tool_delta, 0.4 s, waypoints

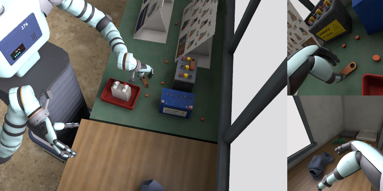R -208 805 287, 79 61 1, 3 -2 -100, 81, tips 13 -10 103, 18 89 104, 3 90 105. L 28 1108 722, 0 100 0, -91 0 -41, 28, tips 12 -19 104, 20 -59 105, 6 -60 105. Base. Camera 1153, 2 87 49, 100 -2 0

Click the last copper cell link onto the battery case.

R500500500500500500500 L500500526500500490499t500500500i500500500m500501500 B500500500
